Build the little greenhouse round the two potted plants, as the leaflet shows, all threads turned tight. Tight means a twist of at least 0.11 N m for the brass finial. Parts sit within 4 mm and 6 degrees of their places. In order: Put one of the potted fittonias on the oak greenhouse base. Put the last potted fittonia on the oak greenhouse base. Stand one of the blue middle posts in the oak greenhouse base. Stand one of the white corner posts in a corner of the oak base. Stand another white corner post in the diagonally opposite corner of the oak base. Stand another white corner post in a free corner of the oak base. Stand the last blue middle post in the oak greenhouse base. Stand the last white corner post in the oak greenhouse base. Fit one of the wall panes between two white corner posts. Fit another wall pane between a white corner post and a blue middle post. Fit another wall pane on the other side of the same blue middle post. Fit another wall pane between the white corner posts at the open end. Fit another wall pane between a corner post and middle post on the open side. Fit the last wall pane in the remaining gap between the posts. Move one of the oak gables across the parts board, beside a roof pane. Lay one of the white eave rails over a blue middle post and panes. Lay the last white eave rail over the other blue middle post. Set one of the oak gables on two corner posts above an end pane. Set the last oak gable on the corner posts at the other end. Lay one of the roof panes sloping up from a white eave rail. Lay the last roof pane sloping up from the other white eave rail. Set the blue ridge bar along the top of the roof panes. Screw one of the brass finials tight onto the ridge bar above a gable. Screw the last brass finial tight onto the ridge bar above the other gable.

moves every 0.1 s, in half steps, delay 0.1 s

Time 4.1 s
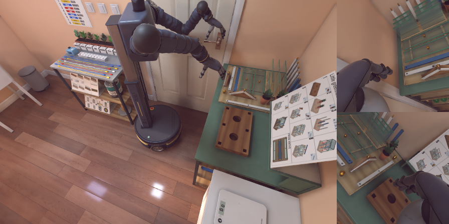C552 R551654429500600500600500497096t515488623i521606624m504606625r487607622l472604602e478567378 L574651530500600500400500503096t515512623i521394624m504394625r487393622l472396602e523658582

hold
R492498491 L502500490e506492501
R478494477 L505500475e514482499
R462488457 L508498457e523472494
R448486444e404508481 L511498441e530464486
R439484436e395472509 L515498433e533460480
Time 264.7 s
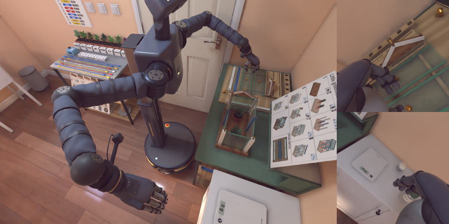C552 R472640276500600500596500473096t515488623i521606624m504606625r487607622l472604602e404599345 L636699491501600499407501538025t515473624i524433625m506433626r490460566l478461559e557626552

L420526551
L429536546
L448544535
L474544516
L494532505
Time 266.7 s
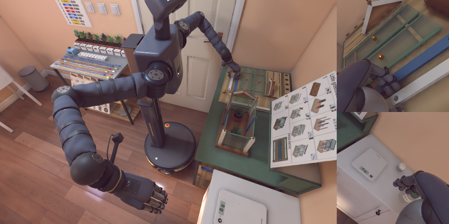C552 R472640277500600500596500473096t515488623i521606624m504606625r487607622l472604602e404599345 L616724504501600500407500538024t515473624i524433625m506435625r490460566l478461559e546629558

Lt500496500i500504500m500503500
Lt500495500i500505500m500504500
hold
Lt500494500i500505500m500504500
Lt501494499i500505500m500504500
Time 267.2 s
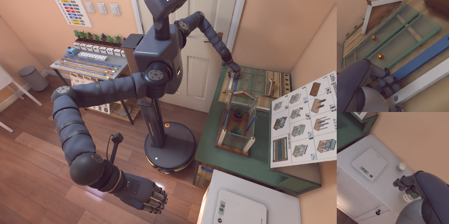C552 R472640276500600500596500473096t515488623i521606624m504606625r487607622l472604602e404599345 L615724504500600500407500538019t514472625i524438625m506438625r490460566l478461559e546629558

Lt501493499i500505500m500504500
Lt501496499i500501500m500499500
Lt501491498i499502499m500501499r500500499
Lt501487496i499504498m500503498r500500497l501499498
Lt502484496i499505498m500505498
Lr500500497l501499497
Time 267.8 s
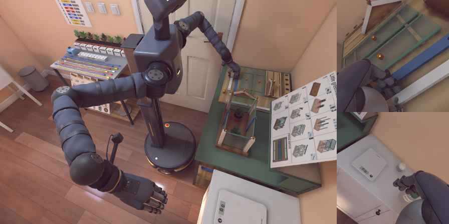C552 R472640276500600500596500473096t515488623i521606624m504606625r487607622l472604602e404599345 L615724504500600500407500538015t514471625i524441625m506441625r490460565l479461559e546629558

L503496500t502486496i499505498r500500497
L503488500l500500498
L501482502i499506498m499505498r500500497l500500498
L500480500t501488497l500500498
L499486498r500500497l500499498
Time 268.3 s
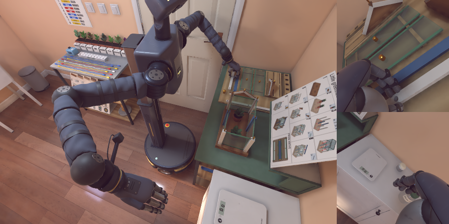C552 R472640277500600500596500473096t515488623i521606624m504606625r487607622l472604602e404599345 L616722504500600500407500538014t515469624i524440625m507440625r491460561l479460555e545628559

hold
Lr499499498l500499498
hold
hold
Lr500499499l500499498
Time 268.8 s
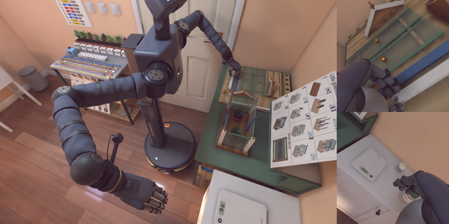C552 R472640277500600500596500473096t515488623i521606624m504606625r487607622l472604602e404599345 L616720504500600500407500538014t514469625i524441625m506440625r490459557l478459552e545627559

L498500501
hold
Lr500498499
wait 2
L499478498
L499454498
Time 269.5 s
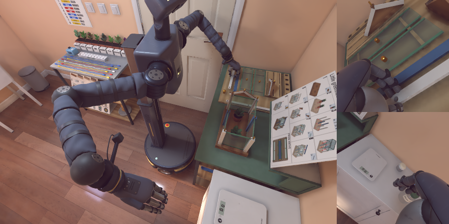C552 R472640277500600500596500473096t515488623i521606624m504606625r487607622l472604602e404599345 L615720504500600500407500538014t514469625i524441625m506440625r490457556l478458550e545627559

L499428493
L500408484
L498400473
L497402459
L497414440
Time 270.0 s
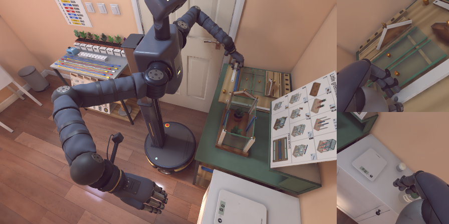C552 R472640277500600500596500473096t515488623i521606624m504606625r487607622l472604602e404599345 L615698500501600500407501538014t514469625i524441625m506440625r490457556l478458550e540621562

L496428423e535496486
L494448409e552508472
L494464399e567514462
L492480393
L495478393502500499500
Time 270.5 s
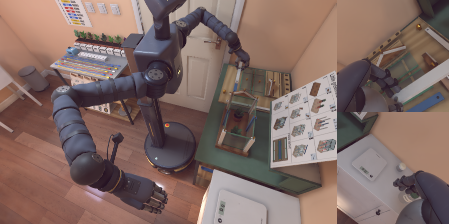C552 R472640277500600500596500473096t515488623i521606624m504606625r487607622l472604602e404598345 L613684480500600500407500538014t514469625i524441625m506440625r490457556l478458550e549622557

L492482393
L492482393
L493482391
L495480393e572506412
L493480394e566500407
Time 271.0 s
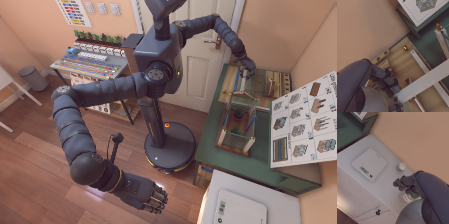C552 R472640277500600500596500473096t515488623i521606624m504606625r487607622l472604602e404598345 L611678448501600501407500537014t514469625i524441625m506440625r490457556l478458550e570627539

L492482393e559502402
L492482393e551504398
L492480393e544498396
L492480393
L490482394t501488497m500506497
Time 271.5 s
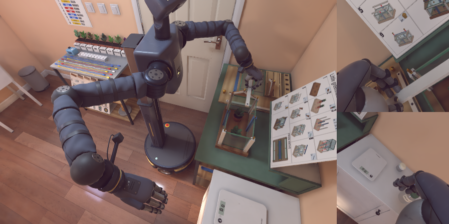C552 R472640276500600500596500473096t515488623i521606624m504606625r487607622l472604602e404598345 L609673419500600501407500538014t514469625i524441625m506440625r490457556l478458550e585627512

L493480394
L493480394
L492484393500500497500e505486392
L491490395e497482393
L494502401
